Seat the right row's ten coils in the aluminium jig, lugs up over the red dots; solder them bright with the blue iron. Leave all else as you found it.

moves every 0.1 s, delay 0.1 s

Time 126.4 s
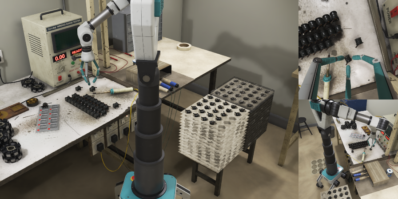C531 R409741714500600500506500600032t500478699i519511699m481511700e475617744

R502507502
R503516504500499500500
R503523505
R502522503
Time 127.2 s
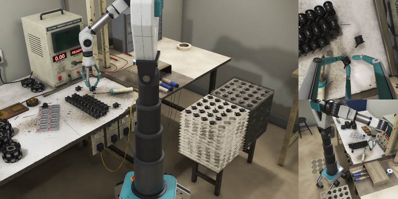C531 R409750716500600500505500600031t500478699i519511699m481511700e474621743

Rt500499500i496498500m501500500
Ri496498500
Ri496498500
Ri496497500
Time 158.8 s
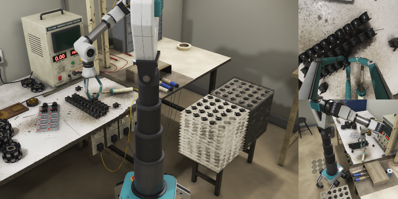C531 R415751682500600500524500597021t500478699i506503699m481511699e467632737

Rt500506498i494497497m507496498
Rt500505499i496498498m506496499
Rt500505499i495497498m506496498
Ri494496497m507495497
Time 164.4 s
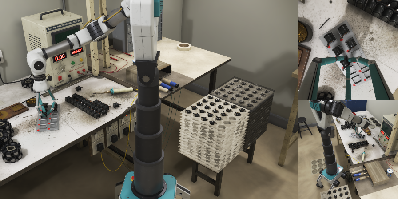C531 R360749640501600499565498424024t500477699i507504698m479512699e430653690

R501497499i511506501
R501487499m501499501
R503477501500497500500t500503500i500500501m502499500
R513473507500486500500t500503499i497498499m503498499
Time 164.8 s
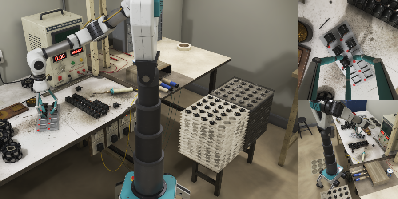C531 R361748640501600499565498424038t500474700i521512699m477513700e430653691

R525477514500474500500t500507498i491494497m509495497
R535486520500463500500t500502500i498499500m502499500
R540493523500458500500t500504499i496498499m505497499
R542498524500455500500t500497501i504503502m497502502
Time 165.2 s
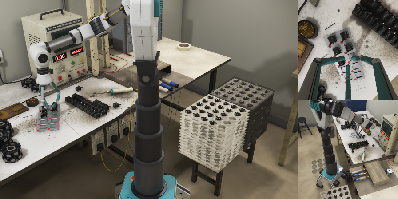C531 R367741644501600499582499442025t500480699i515509698m483509698e434649700

R542499524500455500500
R542499523500455499500m497502501
R542499523500455499500
R542499524500454499500
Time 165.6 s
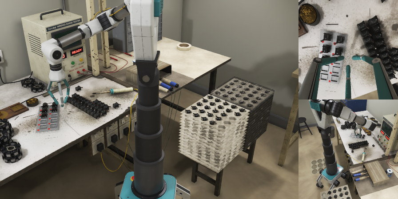C531 R381740652500600500600500492031t500478699i519511700m481511700e442646713

R542499524500454500500
R542499524500455500500
R542499523500455500500
R542499524500455500500
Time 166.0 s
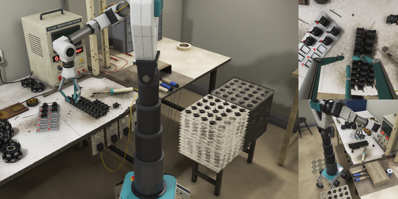C531 R395740661500600500590500545032t500478699i519511700m481511700e451641724

R541499523500455500500
R541500523500456499500
R538499521500459499500
R531499517500467500500
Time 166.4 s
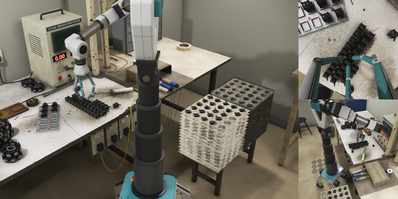C531 R409741669500600500555500584032t500478699i519511700m481511700e461635733

R522499512500475500500
R513499506500486500500
R506499502
hold
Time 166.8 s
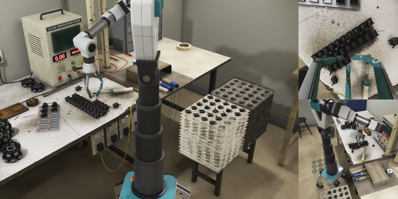C531 R418741675500600500524500597032t500478699i519511700m481511700e468631737

hold
R504508501500501500500
R507517502500502500500e502502500
R508524503
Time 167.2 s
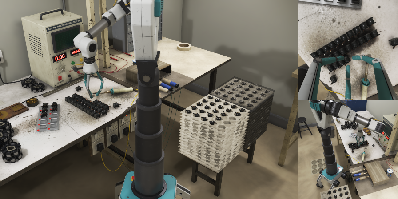C531 R418741675500600500523500597032t500478699i519511700m481511700e468631738

R506522502500502500500
R504517502
R503511502t500503500i497498500m503499500
R502506502t500505500i495497500m505497500
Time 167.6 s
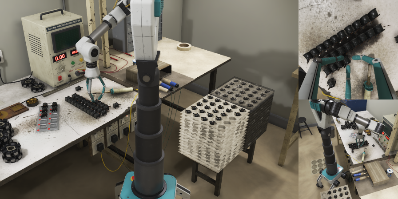C531 R420749676500600500525500597032t500477699i519511700m481511700e468633737

R501502502t500505500
Rt500499500i495497500m500499500
R501500500i495497500
Ri495497500
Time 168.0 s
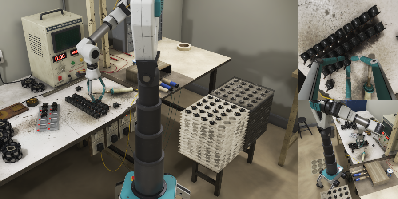C531 R421751677500600500525500597025t500480700i514508700m483511700e469633737

Ri495497500
Ri495497500
Ri495497500
Rt500503499i497498498m504498498
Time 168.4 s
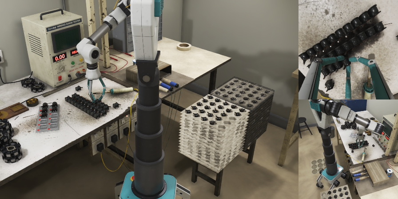C531 R421751677500600500525500597021t500478700i508505700m482510700e469633737

Rt500507498i493496496m509495497
Rt500509497i491495495m511494496
Rt500508498
Ri492495497m509493497
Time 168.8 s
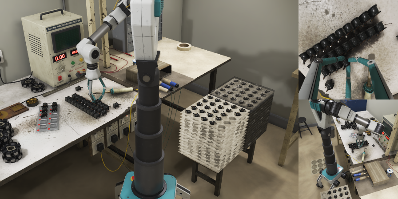C531 R421751677500600500525500597017t500480699i505503699m484510699e469633737

hold
hold
R501487499
R500476498500501500500
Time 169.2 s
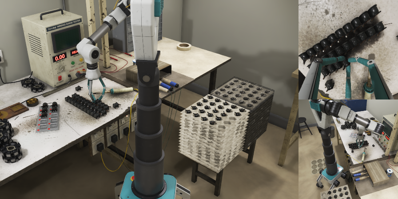C531 R421751677500600500525500597016t500480699i505503699m484510699e469633737

R494466494501508501500
R488465489502517501500
R479474483503528501500
R473485478503536501500i493496497
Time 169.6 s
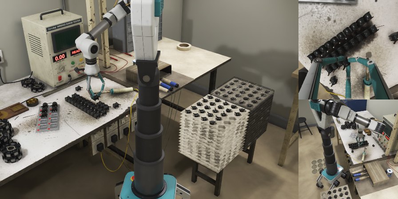C531 R419742676499600501533499594016t500480699i505503699m484510699e469630738

R469495475503541502500
R468498474504543502500
R469499474504543502500
R469499473504543502500
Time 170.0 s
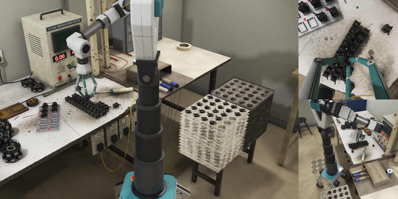C531 R409739669499600505571497571016t500480699i505503699m484510699e460636732

R468499474504543503500e471517471
R468499474504544503500
R468498474504544503500
R468499474504544503500
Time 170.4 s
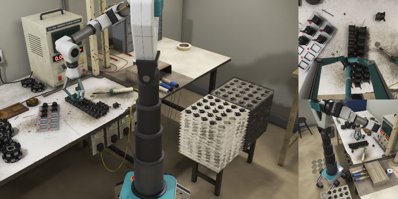C531 R398739660501600509596497527016t500480699i505503699m484510699e449643721

R468499474504543503500
R468499474504543503500
R468499474504543502500
R468499475504543502500
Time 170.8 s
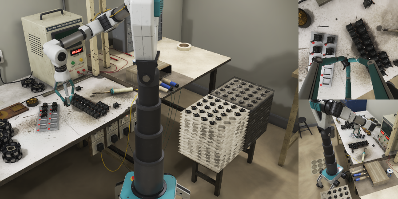C531 R387739652504599513597499475016t500480699i505503699m484510699e440648709

R469502476504541502500
R472506478504537503500i493497498m509493497
R481512484502527502500
R490516491501516502500
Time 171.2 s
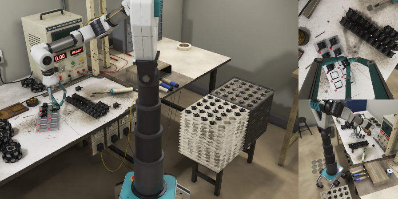C531 R376740644509599514574503433016t500480699i505503699m484510699e432652695

R497513497
hold
hold
hold
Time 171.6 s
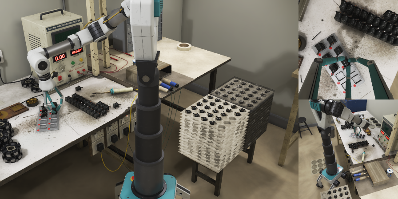C531 R373744642510599514563504423016t500480699i505503699m484510699e431654690

R500502499500499500500
R499506499499498499500
R498507498499497498500
R497506497
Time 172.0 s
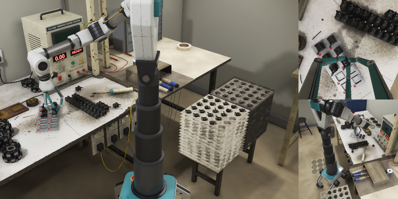C531 R373745642510599514564504423016t500480699i505503699m484510699e431654690

R498503497498499500500
R500502499496500502500
R503501502493500505500
R504501503491500507500
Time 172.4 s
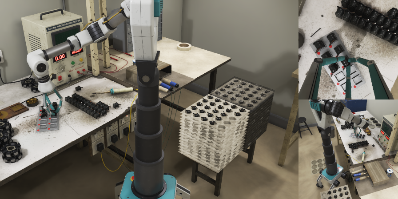C531 R372747641511599511566502425016t500480699i505503699m484510699e431654689

R504501504491500506500
R503501502493500504500
R502501501
R501501499497500502500
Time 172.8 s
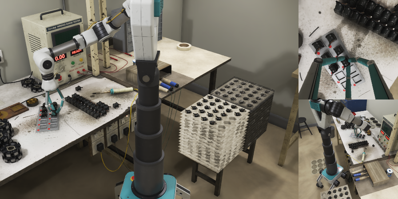C531 R373748642504600502566499425016t500480699i505503699m484510699e437656697

R501500500
R501500500t500505498i495497498m507494497
R501500500499500501500t500502499i498499499m503498499
R501501499t500499500i501500500m499500500
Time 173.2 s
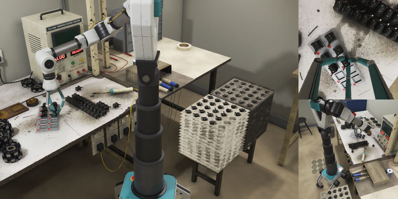C531 R373749642502600499566498425017t500480699i505503699m484510699e439656698

Rt500499500i501501500m499501500
Rt500498500i502501500m498501500
Rt500498500i502501500m498501500
Rt500495500i506504500m496502500
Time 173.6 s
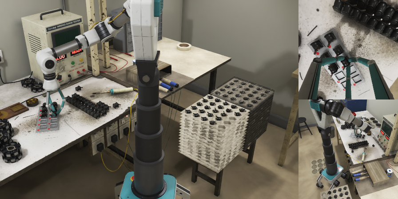C531 R373749642502600498566498425021t500478699i506504699m482511699e439657698

Rt500495500i512507500m496502500
Rt500498500i513507500m498501500
R501497499t500501500
R501487500i504502500
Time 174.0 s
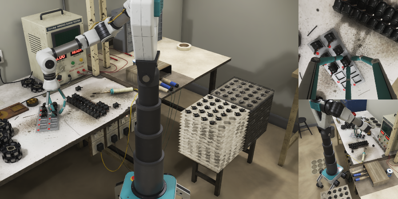C531 R373749642502600498566498425036t500473699i518511699m478513699e439657698

R503476501500497500500t500501501i499499500m502498500
R511473505500486500500t500500501
R522477510500473500500t500505499i492495498m507496498
R531486516500463500500t500502500i499500500m501500500
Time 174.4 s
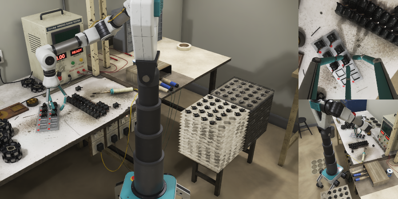C531 R374743643501600498569498428035t500474700i520512699m479512699e439655701

R535493518500458500500t500505499i495497499m505497499
R537498518500456500500t500500501i503502501m498501501
R537499518500455500500
R537499519500455500500m497502501
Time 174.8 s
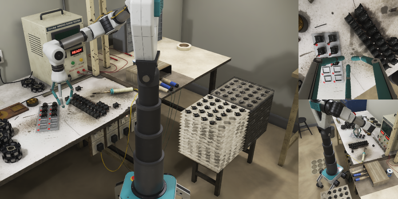C531 R384740649501600499594498466026t500479699i516509699m484509699e445650712

R537500519500455500500
R538500519500455500500
R537499518500455500500
R537499518500455500500
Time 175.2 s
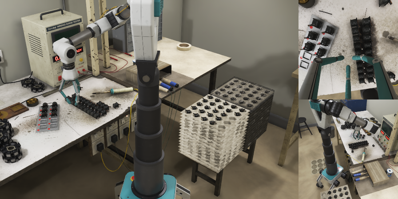C531 R397740656501600500598499519031t500478700i519511699m481511700e452646721

R537499518500454500500
R537499519500454500500
R536499519500455500500
R535499518500457500500
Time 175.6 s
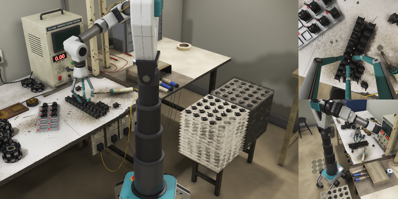C531 R409741662500600500574499567031t500478700i519511699m481511700e460640729

R533499516500460500500
R527499513500467500500
R520499509500475500500
R511499505500486500500
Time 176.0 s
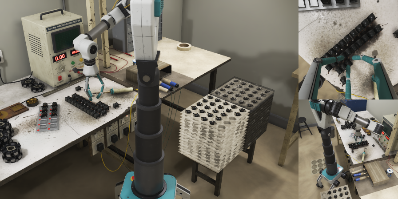C531 R421741668500600500535500594031t500478700i519511699m481511700e467634736

R506499501
hold
hold
hold
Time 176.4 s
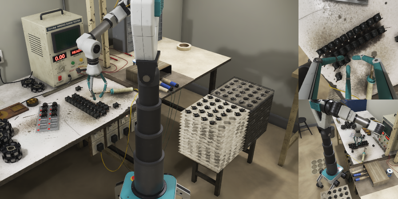C531 R423741670500600500523500597031t500478700i519511699m481511700e469633737

R504508501500501500500
R507517502500503500500
R508524503
R506523501500502500500
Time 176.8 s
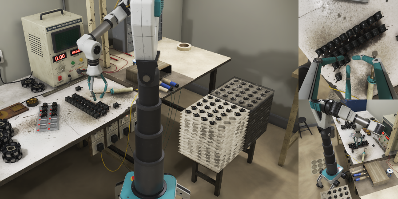C531 R424743670500600500524500597031t500478700i519511699m481511700e470634737

R504517502
R502510502t500504499i498499500m503499500
R502505503t500506499i496498500m504497500
R502503502i496498500m504497500
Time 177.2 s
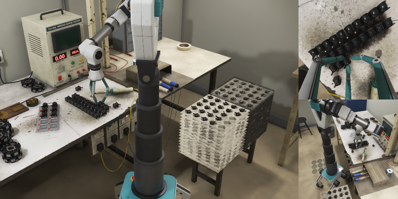C531 R426750671500600500526500597030t500479700i519511699m481511700e470636736

Rt500499500i496498500m500499500
Ri496498500
Ri496498500
R501499499i496497500
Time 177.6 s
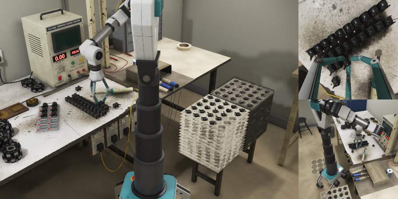C531 R426751672500600500526500597025t500479700i513508699m482511700e471636736

Ri496497500
Ri496497500
Ri496498500
Ri496498500
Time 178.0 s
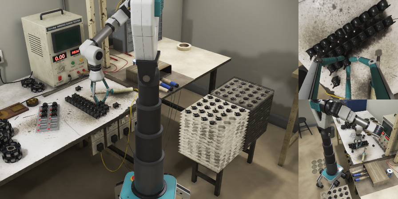C531 R426751672500600500526500597021t500479700i508505699m482511700e471636736

Rt500503499i497498499m505497498
Rt500508498i493496497m511494497
Ri493496496m512494496
Rt500507498m510494497
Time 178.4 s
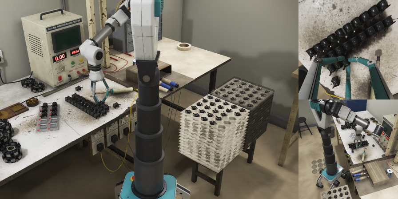C531 R426751672500600500526500597018t500480699i506503699m483510699e471636736

Rt500507498i493496497m509493497
Rm509492497
Ri492496497
R501497499t500508498
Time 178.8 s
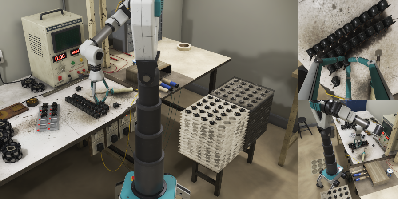C531 R426751672500600500526500597017t500481699i506503699m484510699e471636736

R501487499m510492496
R499476498500502500500e501487506
R493467493501508500500m510491496
R484465487501516501500
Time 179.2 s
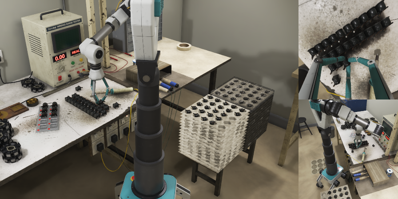C531 R426748672500600500526500597017t500481699i505503699m484510699e471635737

R473474479502527501500
R464486472503536502500
R459495468504541501500
R457498467504543502500
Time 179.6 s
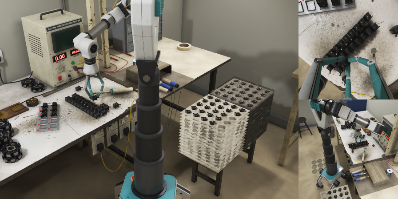C531 R418739667499600502551499586016t500481699i505503699m484510699e465635734

R457498467504543502500
R458499467504544503500
R458499468504544503500
R457499468504544503500
